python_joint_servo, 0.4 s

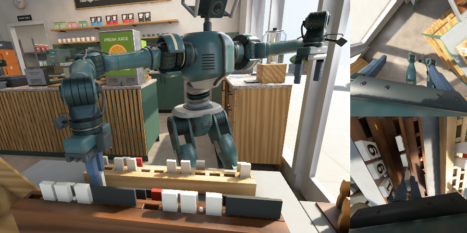R joints 67 82 -75 80 -91 81 -59, 403 -565 146, 0 0 -100, -83 56 0, 11. L joints 97 60 -79 121 -78 103 -118, 374 238 307, 0 0 -100, 0 -100 0, 110. Torso joints 405. Base. Camera 839 -545 414, -87 38 -30, 42 91 -5
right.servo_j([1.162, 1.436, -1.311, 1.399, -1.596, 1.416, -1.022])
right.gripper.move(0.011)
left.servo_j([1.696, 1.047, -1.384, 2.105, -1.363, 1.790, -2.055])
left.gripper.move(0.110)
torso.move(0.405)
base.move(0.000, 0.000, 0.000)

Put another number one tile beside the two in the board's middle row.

right.servo_j([1.107, 1.415, -1.335, 1.373, -1.594, 1.336, -1.027])
right.gripper.move(0.000)
